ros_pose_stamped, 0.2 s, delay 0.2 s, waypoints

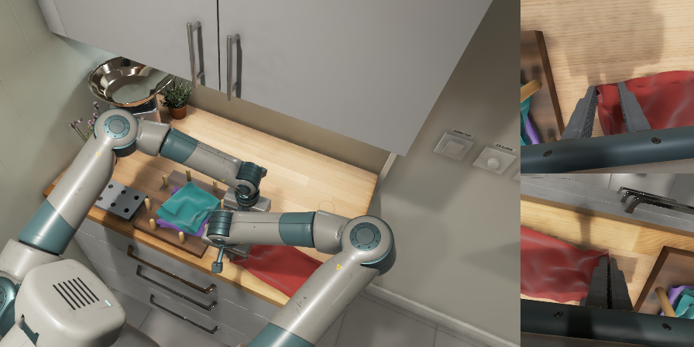R 473 -78 24, 21 2 -98, -7 100 0, 3. L 575 -82 21, 0 -4 -100, 7 -100 4, 34. Base. Camera 17 -306 1092, 57 20 -79, 41 -91 6
right_pose: {position: {x: 0.4732, y: -0.0784, z: 0.0238}, orientation: {x: -0.033, y: 0.994, z: 0.006, w: 0.104}}
right_gripper: {position: 0.0026}
left_pose: {position: {x: 0.5746, y: -0.0817, z: 0.0208}, orientation: {x: 0.999, y: 0.036, z: 0.000, w: 0.018}}
left_gripper: {position: 0.0342}
base: {forward: 0.0000, left: 0.0000, turn_left: 0.000}

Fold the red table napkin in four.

right_pose: {position: {x: 0.4734, y: -0.0787, z: 0.0244}, orientation: {x: -0.033, y: 0.994, z: 0.006, w: 0.104}}
right_gripper: {position: 0.0047}
left_pose: {position: {x: 0.5701, y: -0.0769, z: 0.0210}, orientation: {x: 0.999, y: 0.035, z: -0.002, w: 0.019}}
left_gripper: {position: 0.0372}
base: {forward: 0.0000, left: -0.0002, turn_left: 0.000}
